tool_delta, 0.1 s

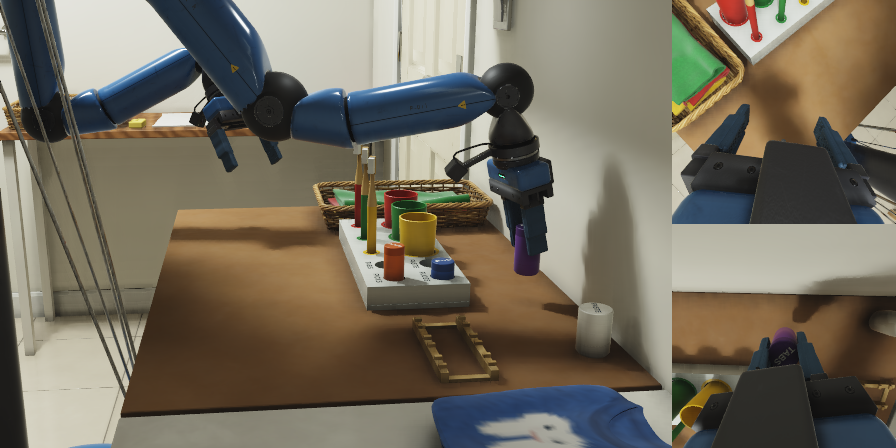R 279 354 1164, 22 97 6, 31 -1 -95, 36. L -152 306 1517, 40 82 -41, -71 -1 -70, 94. Base. Camera 447, 0 27 96, 100 0 0

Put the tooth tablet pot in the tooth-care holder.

R494482495504500485492 L500500500 B500500500
